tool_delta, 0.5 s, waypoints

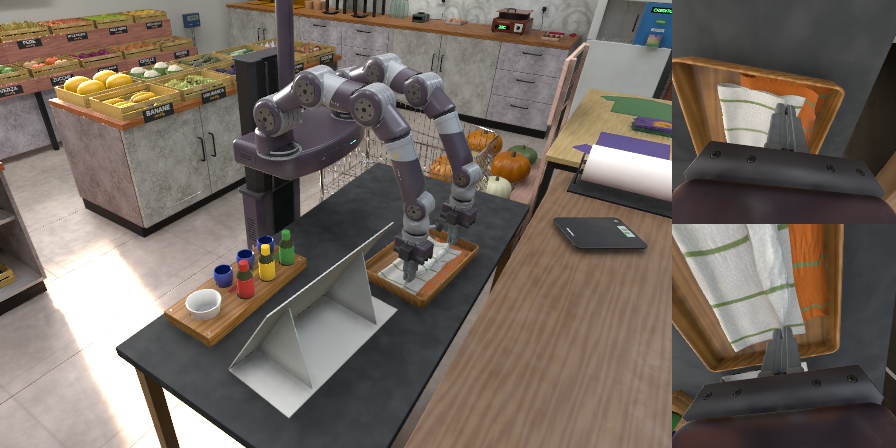R 220 784 969, 0 100 0, 74 0 -67, 2. L 380 783 1150, -2 100 1, 74 2 -67, 2. Base. Camera 836, 1 54 84, 100 -2 0

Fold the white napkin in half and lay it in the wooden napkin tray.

R500512521499500500499 L500512521499500500498 B500500500
